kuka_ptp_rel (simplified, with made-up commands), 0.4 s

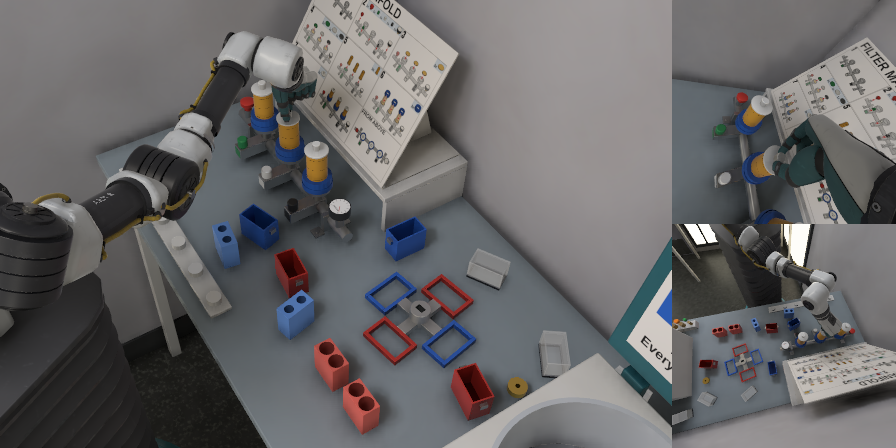R joints 56 -11 47 2 -67 -13, 699 -86 191, 0 0 -100, 94 35 0, 3, tips 16 34 124, 16 60 125, 6 45 63, -10 43 56, -22 42 51. Torso joints 424. Base. Camera -292 -764 1186, 58 33 -74, 50 -87 0

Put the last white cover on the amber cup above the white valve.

GRIP(24.3)
SET_thumb({thumb_x -1.9, thumb_y -28.7, thumb_z 2.6})
SET_index({index_x -2.0, index_y 28.2, index_z 3.2})
SET_middle({middle_x 0.0, middle_y -1.6, middle_z 3.5})
SET_ring({ring_x 0.2, ring_y -1.3, ring_z 3.1})
SET_little({little_x -0.5, little_y -1.0, little_z 2.6})
